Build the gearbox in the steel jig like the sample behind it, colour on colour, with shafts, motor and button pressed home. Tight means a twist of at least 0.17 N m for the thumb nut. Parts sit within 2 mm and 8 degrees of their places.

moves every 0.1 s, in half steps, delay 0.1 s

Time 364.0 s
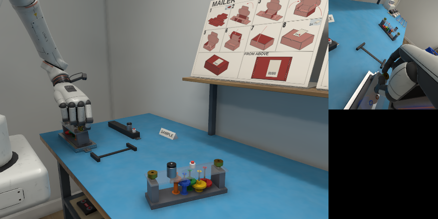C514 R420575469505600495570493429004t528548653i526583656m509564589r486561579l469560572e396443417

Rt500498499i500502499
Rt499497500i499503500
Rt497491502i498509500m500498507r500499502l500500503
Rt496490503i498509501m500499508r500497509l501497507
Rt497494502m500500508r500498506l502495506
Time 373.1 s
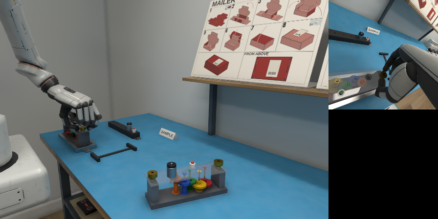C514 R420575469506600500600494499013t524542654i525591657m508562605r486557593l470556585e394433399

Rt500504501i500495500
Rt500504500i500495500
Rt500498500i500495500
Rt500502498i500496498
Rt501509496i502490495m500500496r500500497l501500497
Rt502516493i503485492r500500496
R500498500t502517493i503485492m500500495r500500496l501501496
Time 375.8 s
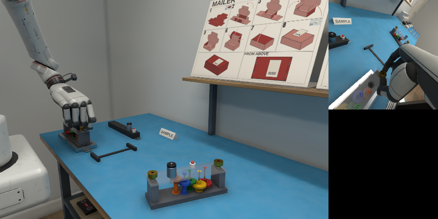C514 R419575468506600497584493446006t522548653i526585656m509564589r486561579l469559572e394440412

R501498502500510500500
R500498500500508500500
R500500500500508500500
R500498500500508500500
R500498500500508500500
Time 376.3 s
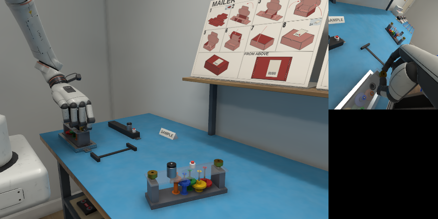C514 R419575469505600496578493438006t522548653i526585656m509564589r486561579l469559572e395441414

R502498499500508500500
R502498499500506500500
R500498500500506500500t507515494
R500498500500508500500
R500498500500508500500
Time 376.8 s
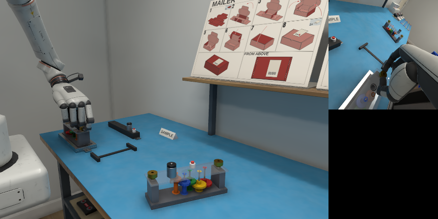C514 R419575469505600496575493434006t522548653i526585656m509564589r486561579l469559572e395442415

R499498498500508500500
hold
hold
R502500499500504500500
R502500499500510500500
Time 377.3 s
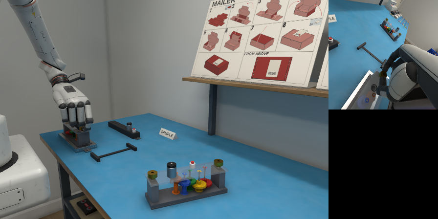C514 R419575469505600496572493431006t523547653i526585656m509564589r486561579l469559572e395442416

R500498500500516500500
R500498500500514500500
hold
hold
Rt504508497i501492496
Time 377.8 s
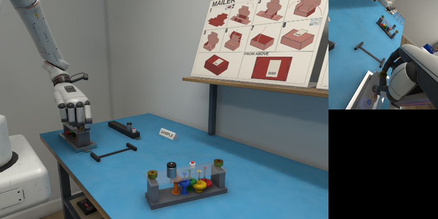C514 R419575469505600495566493425006t523547654i526586656m509564589r486561579l469559572e396444417

R499496498t500501500i500499500
Rt500499500i500501500
Rt501498500i500501500
Rt501498499i500501499
R501498498t501498499i500502499
Rt501494500i499505499m500498506r500500504l501498504
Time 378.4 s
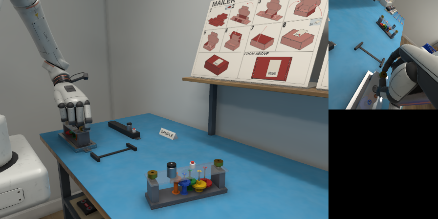C514 R419575469505600495566493425011t523544654i526589656m509564589r486561579l469559572e396443417

Rt501495501i499505500m500497510r500498505l500498504
Rt501497501m500498511r500497510l501497508
R499494498t501501501i500500501m500500509l500499505
R499476498r500500505l501500504
R502456499500498500500m500500503r500500503l501500502
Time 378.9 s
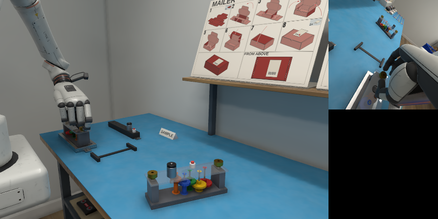C514 R419574469505600495566493425016t524540655i525593657m509562603r486557590l469556580e396443417

R509442504500492500500i499499500m500500502r500500503l501500502
R519446509500486500500l500500502
R535468519500476500500l500500502
R548492530500466500500r500499501
R553504533500462500500l501499501
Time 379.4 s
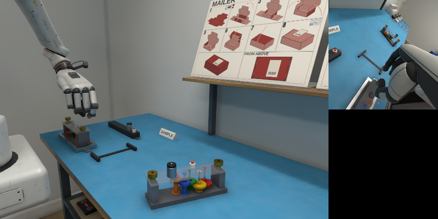C514 R425563473505600496576494435015t524541655i524592657m509562605r486558593l469556583e397439410

R552506535500462500500l501499501
R552508535502462499500
R554510534502462499500
R553510533502462499500
R551512531502462499500
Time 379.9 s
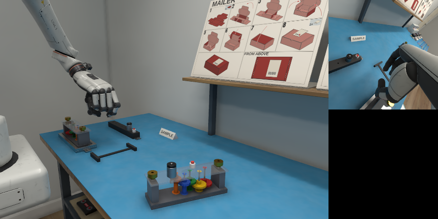C514 R439565482504600497594495465015t524541655i524592657m509562605r486557594l470555584e401438410

R551514531504462499500
R551516533504462499500
R551516533502462499500
R551518531502462499500
R549522532502460499500
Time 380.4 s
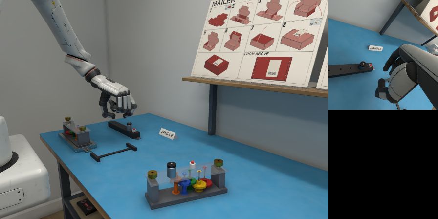C514 R452570492504600499600496500015t524541655i524592657m509562605r486557594l470555584e406439410

R546526530502462499500
R546532528504462499500
R540538524504464499500
R527548515502470501500
R515552508502480501500
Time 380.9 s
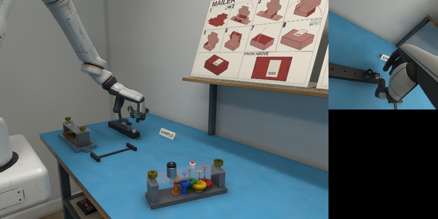C514 R464579500503600501594497534015t524541655i524592657m509562605r486557594l470555584e413441412

R505544503504490499500
R499532498
R497516497502500499500
hold
hold
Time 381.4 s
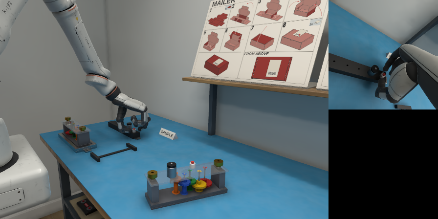C514 R465587501503600502591496540015t524541655i524592657m509562605r486557594l470555584e416445417

R498498499
R498498501
hold
R499498498
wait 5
R499496496
hold
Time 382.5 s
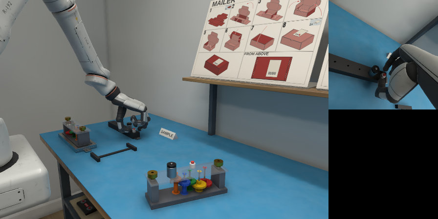C514 R465587501503600502591496540015t524541655i524592657m509562605r486557594l470555584e416445417

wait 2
Rt500505500i501494500
hold
Ri501494500
Rt500502500i500494500
Rt500502500i500494500
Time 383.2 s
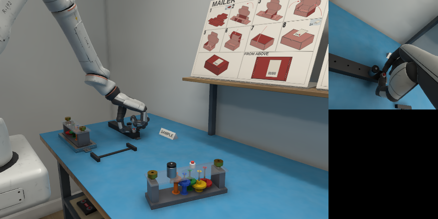C514 R465587501503600502591496540007t524546655i525587657m509562605r486557594l470555584e416445417

Rt500502500i501494500
Rt500503500i500498500
Rt500500499i500498498
Rt501503498i501495497m500500498r500501498l500501498
Rt501506497i502493496m500499495r500500496l501500496
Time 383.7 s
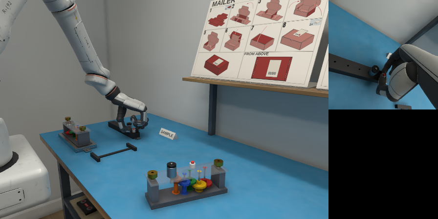C514 R465587501503600502591496540003t524548655i525582657m509562605r486557594l470555584e416445417

R499490498t501507497r500500496l501501496
R499476498t500508497i501492497m500500495r500500496l501501496
R493456496m500500495r500500496l501501496
R481438493m500500496r500500496l500501497
R457436489m500500496r500501496l500501497
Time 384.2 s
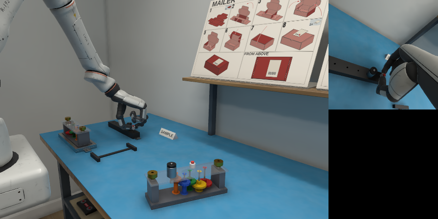C514 R465583501503600502591496540001t524548654i526580657m509561598r486557588l470557578e415443414

R429448483t501507497m500500496r500501496l500501497
R409462481m500500496r500501496l500501497
R402472478m500501496r499501497l500501497
R400478479
R400482479m500502498r499502498l500501499
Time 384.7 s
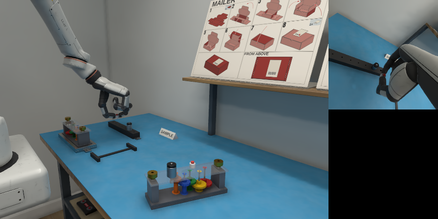C514 R446570497504600503591495540001t524549654i526580657m509562591r486558582l470559574e405435404

R400484479
R398486478
R398490478497500505500r500502499
R398494478
R402498478
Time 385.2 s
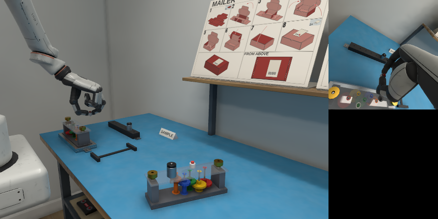C514 R419566492504600503592496540002t524549654i526580657m509564589r486560580l469560572e396432397

R407506479
R431518485
R466530491
R493530496
hold
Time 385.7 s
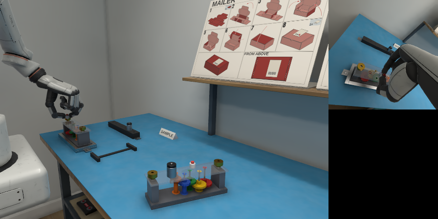C514 R399569488503600502592496540002t524549654i526580657m509564589r486561580l469560572e390433398

R502502499
hold
hold
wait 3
R502498499
hold
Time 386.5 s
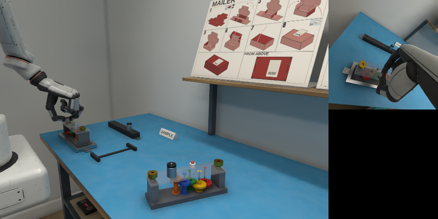C514 R399571488502600501592497540002t524549654i526580657m509564589r486561580l469560572e390434399

hold
hold
R502508501501500502500
R504514505501500504500
R504514505501500504500
R502508501t502506498
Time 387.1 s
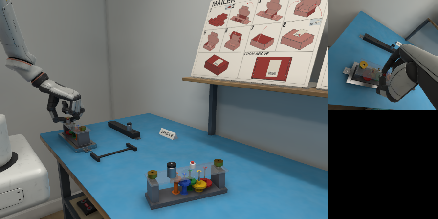C514 R399573489501600501592499540002t524549654i526580657m509564589r486561580l469560572e390434401

R499506498
R499506498
R501504498
hold
hold
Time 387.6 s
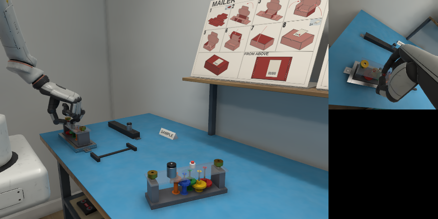C514 R399575489500600502592499540002t525548654i526580657m509564589r486561580l469560572e390435402

hold
Rt501512495i502488493m500500501r500500501
Rt502518492i504482489
R500502500
R500506500t502519492i504482489m500500499r499500499
R501508498
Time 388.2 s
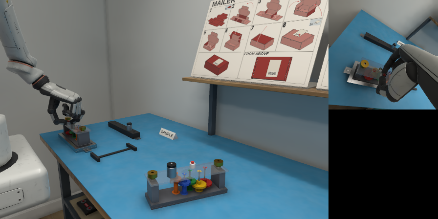C514 R399575489500600502592499540001t525549654i526579656m509564590r486561580l469560573e389435402

R501510498
R501510498
hold
R502506499
R502502499
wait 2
R502500499t501510496i502490495
Rt500500499i500499500
R502498499t500499500i500501500
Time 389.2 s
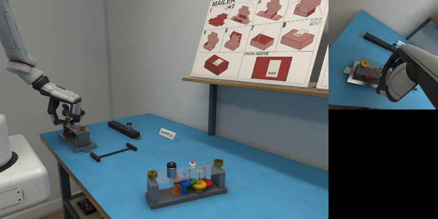C514 R399575489500600502592499540002t525548654i526579656m509563589r485561580l469560572e389435403

R501494498t500499500i500502500
R501482498t501499500i500502500
R501462498t500498500i499502500
R502436499t500492500i499510500m500499506r500499502l501497503
R506420500t499491501i498512500m500498510r500497509l500498504
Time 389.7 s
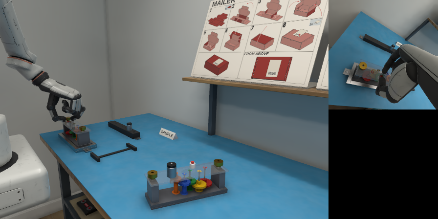C514 R399570489500600502592499540007t525545654i525583657m509563589r485561580l469559573e390434400

R538438510t500495501i499509500m500498511r500499507l501497508
R575470522t500499500m499500509r500499504
R596494530499500498500m499501506r500500503l501500504
R601504531r500500503l501500503
R600510529m500500502r500500503
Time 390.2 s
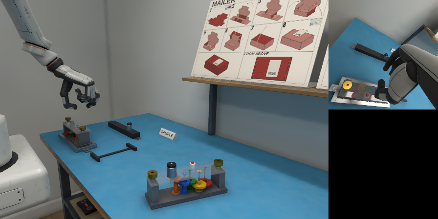C514 R415560494500600501591499541018t524538654i524594657m509562604r485558589l469556581e396431394

R600514529501500498500r500500503l500500502
R598518530l500500502
R596520530503500495500r500499502
R598524530
R596530529r500499501
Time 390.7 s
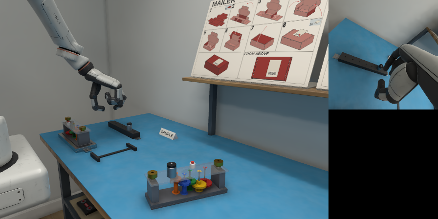C514 R441564503501600501591498541018t524539654i524594657m509562605r486558593l469556585e403434403

R584544526
R571556521501502496500
R541564511
R513562502503500497500
R499550498
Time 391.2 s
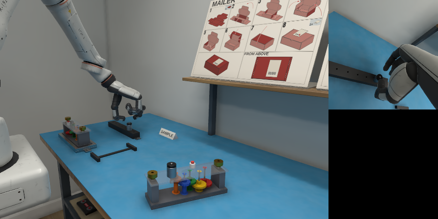C514 R459578509502600501591498540018t524539654i524594657m509562605r486557594l469556585e412443415

R497536497
R498518499
hold
hold
hold
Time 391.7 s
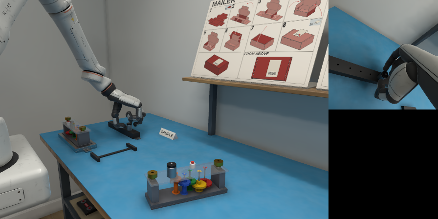C514 R459585509503600502591496541018t524539654i524594657m509562605r486557594l469556585e413447420

hold
hold
hold
R499496496
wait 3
Rt500503500i500497499
Rt500505501i501495500
Rt500504500i501495500
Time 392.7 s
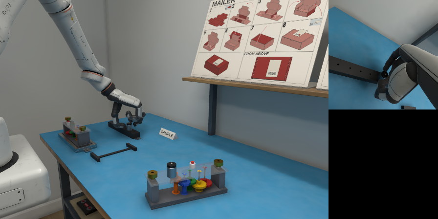C514 R459584509503600502591496541017t524539654i524594657m509562605r486557594l469556585e413446419

Rt500503500i500495500
Ri500495500
Rt500502500i500495500
Rt500503500i500498500
Rt500500499i500498499
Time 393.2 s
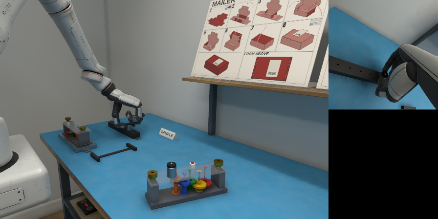C514 R459584509503600502591496541009t524544655i525587657m509562605r486557594l469556585e413446419

Rt500504498i501494497m500500497r500501497l501500497
Rt501508496i502490495m500500495r500500496l501501496
R499496498t501509496i502490495r500500496
R499482498t501510496i502490496m500500495r500500496l501501496
R499464496m500500496r500501496
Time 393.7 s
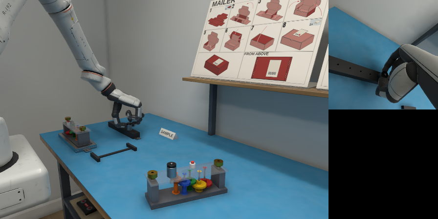C514 R459584509503600502591496540007t525545654i525585656m509562601r486557590l470557581e413446419

R496438495t501510497m500500496r500501496l501501497
R491422490m500500496r500501496l500501497
R466426475m500500496r500501496l500501497
R439442455m500500496r500501496l500501497
R421458444m500501496r500501497l500501497
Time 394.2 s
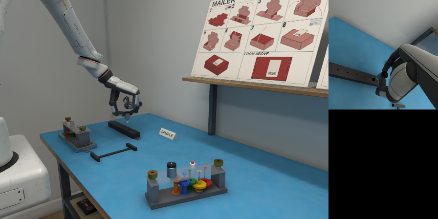C514 R456569506503600503591496541006t525546654i526585656m509562594r486558584l470558576e410439410

R416468441
R418478440498500499500m500502498r499502498
R416482439
R413486438
R413490438
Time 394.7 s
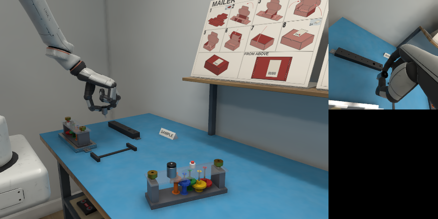C514 R434561491505600503591494540007t525546654i526585656m509564589r486560580l469559573e401431393

R418500440
R429510450
R458524469
R486534487
R499526496
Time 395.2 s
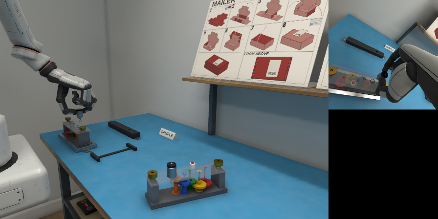C514 R415562478505600503591494540007t525546654i526585656m509564589r485560580l469559573e396428385

hold
hold
hold
R499502504499500502500
R498504509497500505500
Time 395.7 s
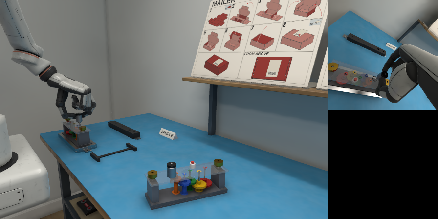C514 R415565478504600502591495540007t525546654i526585656m509564589r485560580l469559573e396429387

R499506504
R500508500
R501512498
R501518498
R502520499
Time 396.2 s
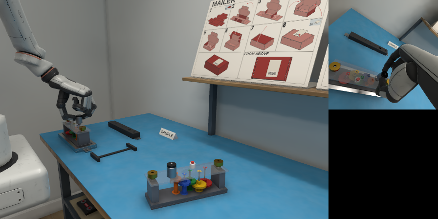C514 R414568479502600500591498541007t525546654i526585656m509564589r485560580l469559573e396429390

R499520498
R499510498
R499502498
hold
hold
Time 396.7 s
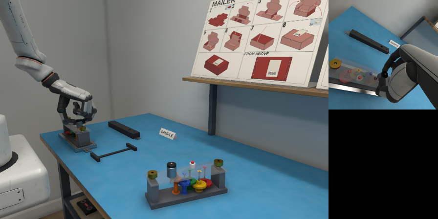C514 R414572479502600500591498540007t525546654i526585656m509564589r485560580l469559573e395430393

Rt502515494i502486493
Rt503518492i503483491
R501502498t503519492i504482491
R501506498
R502508499i502481491r500501499
R502512499
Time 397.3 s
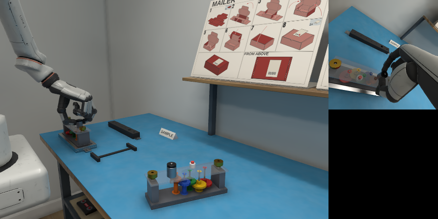C514 R414572479502600500591498540007t525546654i528585657m509564589r485560580l469559573e395431393

R501514498
R501516496
R501518496
R501516496
R501510496
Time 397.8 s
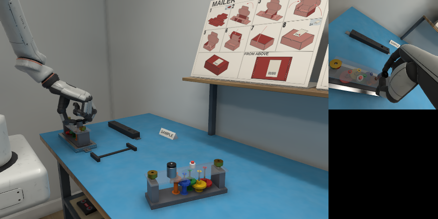C514 R414572479502600501591497541007t525546653i525585656m509564589r486561579l469559573e395431394

R501504496
hold
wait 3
R501510498
R501514498
R501518496
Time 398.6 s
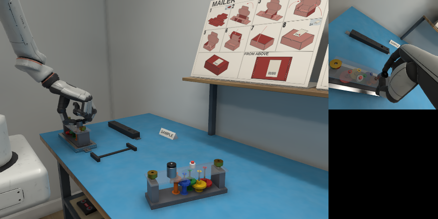C514 R414572479502600501591498540007t525546654i525584656m509564589r486561579l469559573e395431394

R501522496
hold
hold
R501510498
R501500498
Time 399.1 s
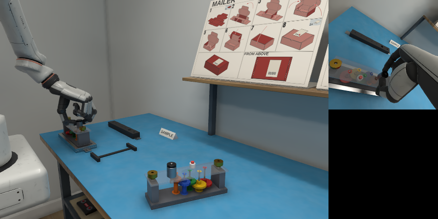C514 R414573479502600501591497540007t525546653i525585656m509564589r486561579l469559573e395431394

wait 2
R501500498t502515494i503486493
Rt500505498i501495498
R501498498t500499500i500501500
R501494498t500499500
R501484498t500498500i500501500
